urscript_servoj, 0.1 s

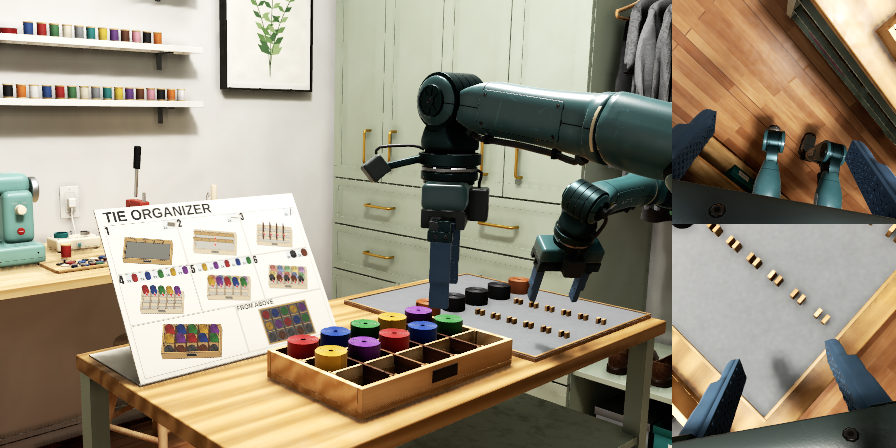R joints 120 69 -113 128 -103 103 126, 383 -363 108, 18 -44 -88, -94 -33 -2, 68. L joints 125 27 -112 69 -59 97 -142, 533 183 242, 0 0 -100, 0 -100 0, 110. Torso joints 270. Base. Camera 457 1022 443, 23 -96 -16, -97 -24 2
servoj([2.0874, 1.1999, -1.9785, 2.2360, -1.7918, 1.8031, 2.1946]) # right
rq_move(97) # right
servoj([2.1852, 0.4625, -1.9601, 1.1974, -1.0360, 1.6902, -2.4811]) # left
rq_move(0) # left
set_torso([0.270])
set_base([0.000, 0.000, 0.0000])

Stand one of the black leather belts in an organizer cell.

servoj([2.0908, 1.3540, -1.9896, 2.2041, -1.9559, 1.7354, 1.9013]) # right
set_base([0.000, 0.000, 0.0001])
